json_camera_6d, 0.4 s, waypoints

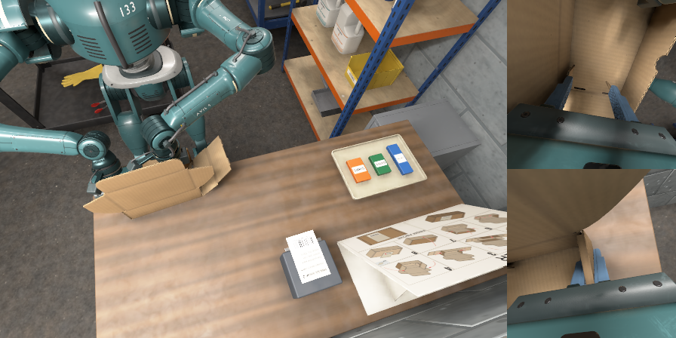R -363 114 777, 17 83 52, -94 29 -16, 9. L -216 21 771, -3 48 87, -32 -83 45, 64. Base. Camera 1623, 2 -45 -89
{"right": {"position": [-0.363, 0.114, 0.777], "rotation": [0.286, 0.469, -0.836, -0.944, 0.289, -0.161], "gripper": 0.009}, "left": {"position": [-0.216, 0.021, 0.771], "rotation": [-0.947, 0.269, -0.176, -0.320, -0.833, 0.451], "gripper": 0.064}, "base": [0.000, 0.000, 0.000]}

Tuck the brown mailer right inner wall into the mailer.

{"right": {"position": [-0.368, 0.122, 0.780], "rotation": [0.254, 0.463, -0.849, -0.957, 0.250, -0.150], "gripper": 0.000}, "left": {"position": [-0.216, 0.019, 0.776], "rotation": [-0.949, 0.269, -0.163, -0.314, -0.848, 0.427], "gripper": 0.104}, "base": [0.000, 0.000, 0.000]}
